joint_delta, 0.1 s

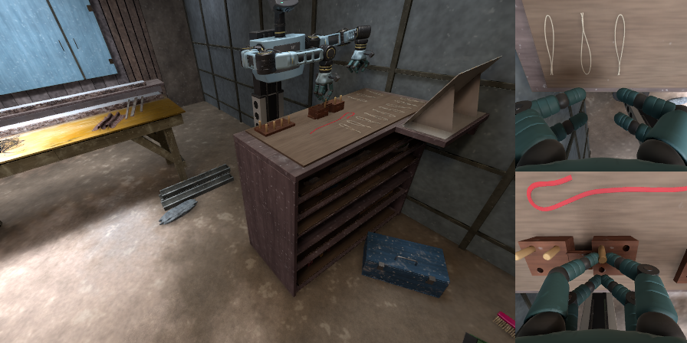R joints 93 20 -89 98 -87 91 -13, 430 -13 982, 0 0 -100, 1 -100 0, 5, tips 19 -9 130, 19 12 130, -19 5 130, -19 -5 130. L joints 83 93 -70 129 -82 100 -54, 343 358 1024, 0 0 -100, 0 -100 0, 34, tips 19 25 109, 19 -25 110, -19 -25 110, -19 25 110. Torso joints 694. Base. Camera 1301 -957 1403, -71 41 -57, 55 83 -8

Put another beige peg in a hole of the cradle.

R490500492499491491499495t500525484i500463472m500463469r500537469 L500499500499500500500501t500500500i500500500m500500500r500500500 B500500500
